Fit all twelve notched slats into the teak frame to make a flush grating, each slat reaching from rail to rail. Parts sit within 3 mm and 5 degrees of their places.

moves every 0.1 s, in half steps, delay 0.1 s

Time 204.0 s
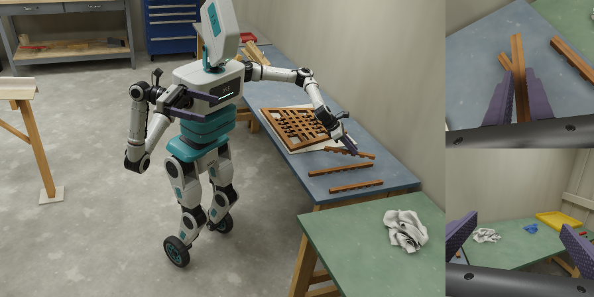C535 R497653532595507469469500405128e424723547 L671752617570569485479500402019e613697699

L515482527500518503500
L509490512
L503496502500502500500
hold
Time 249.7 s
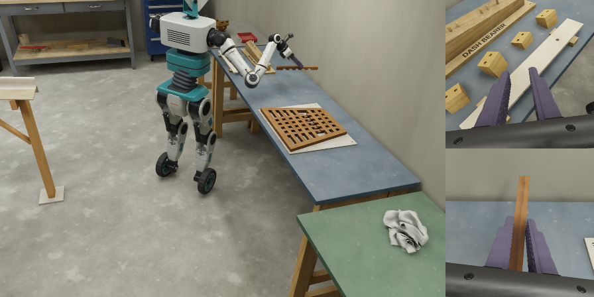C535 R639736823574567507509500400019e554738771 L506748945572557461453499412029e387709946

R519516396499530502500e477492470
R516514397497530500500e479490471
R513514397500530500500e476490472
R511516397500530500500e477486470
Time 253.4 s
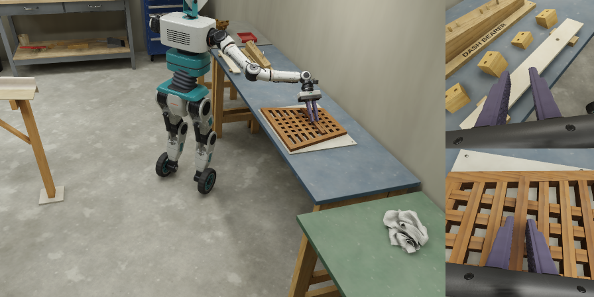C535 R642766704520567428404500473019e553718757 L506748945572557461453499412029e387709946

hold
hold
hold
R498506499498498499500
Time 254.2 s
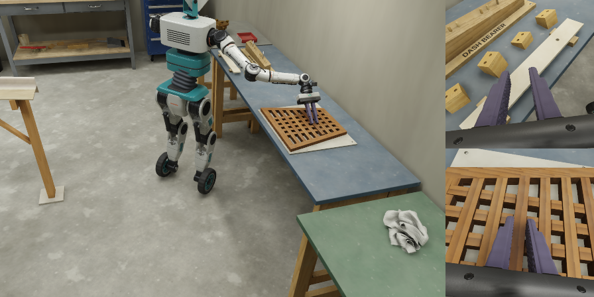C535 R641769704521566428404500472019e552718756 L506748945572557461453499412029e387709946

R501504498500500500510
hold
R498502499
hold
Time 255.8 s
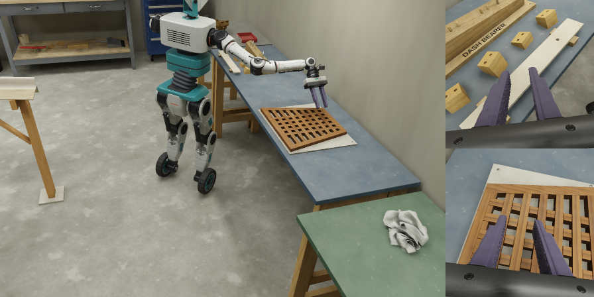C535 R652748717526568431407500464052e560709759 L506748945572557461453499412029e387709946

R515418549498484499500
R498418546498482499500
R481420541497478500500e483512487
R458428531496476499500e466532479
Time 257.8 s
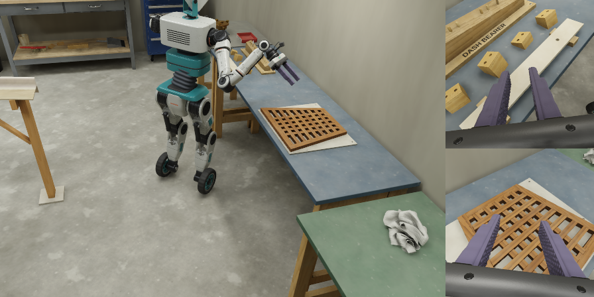C535 R612720733568557454445500417060e515734749 L506748945572557461453499412029e387709946

hold
hold
hold
hold
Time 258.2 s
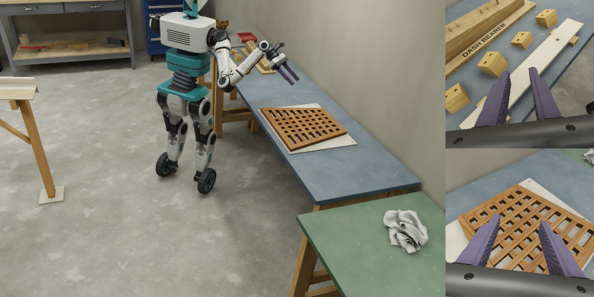C535 R612720733568557454445500417060e515734749 L506748945572557461453499412029e387709946

done
